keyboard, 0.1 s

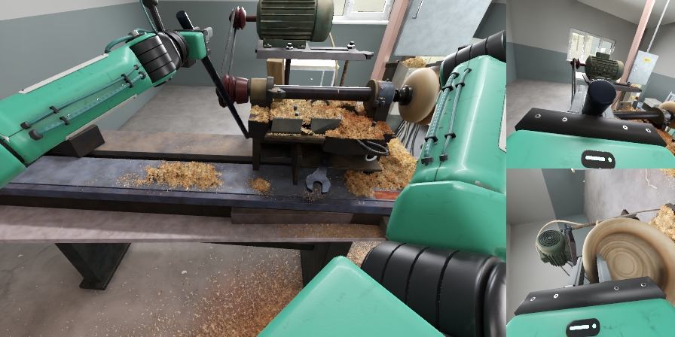R 577 222 785, -53 36 77, 22 93 -28, 23. L -125 96 654, 31 -8 95, 95 -2 -31, 23. Camera 559, 0 63 78, 100 0 0

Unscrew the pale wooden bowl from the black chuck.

R> a1 r1 s8 i6 l1 x23 L> x23
